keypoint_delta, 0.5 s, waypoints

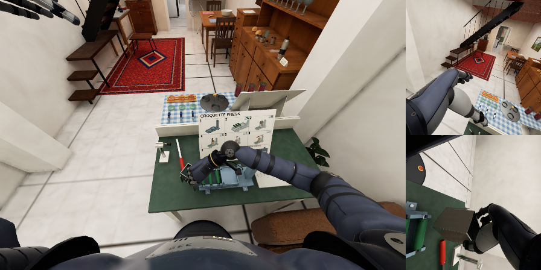R -49 590 245, -54 76 35, -55 0 -83, 36, tips 16 13 124, 16 82 125, 7 45 63, -10 42 56, -22 42 51. L -286 54 365, 46 65 61, 72 13 -69, 96, tips 15 12 123, 21 -106 124, 4 -106 125, -13 -107 122, -28 -104 102. Base. Head -1 52. Camera 1525, 0 78 62, 100 0 0

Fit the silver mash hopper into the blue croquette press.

R592490494577501526564501587t501521497i501480497m500499501r500500500l501500500 L501500500499500500499499499 B500500500
